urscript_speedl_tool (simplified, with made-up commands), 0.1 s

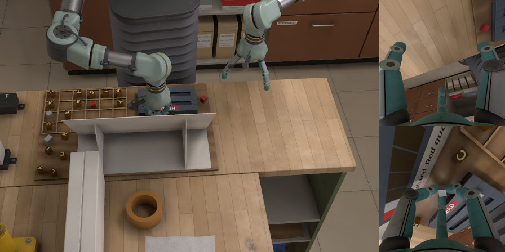R -74 1330 1084, 0 100 0, -8 0 100, 15, tips 0 -16 147, 14 9 147, -13 7 147. L 226 1224 1195, 0 100 0, -98 0 -19, 142, tips 0 82 147, 71 -41 147, -71 -41 147. Base. Camera 2214, 2 78 62, 100 -2 0

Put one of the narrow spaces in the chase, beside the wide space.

right: speedl(in_tool([0.029, 0.080, -0.110, 0.00, 0.00, -0.69]), a=5)
right: rq_move(254)
right: set_thumb([0.000, 0.000, 0.000])
right: set_index([0.000, 0.000, 0.000])
right: set_middle([0.000, 0.000, 0.000])
left: speedl(in_tool([0.000, 0.000, 0.000, 0.00, 0.00, 0.00]), a=5)
left: rq_move(0)
left: set_thumb([0.000, 0.000, 0.000])
left: set_index([0.000, 0.000, 0.000])
left: set_middle([0.000, 0.000, 0.000])
set_base([0.000, 0.000, 0.00])
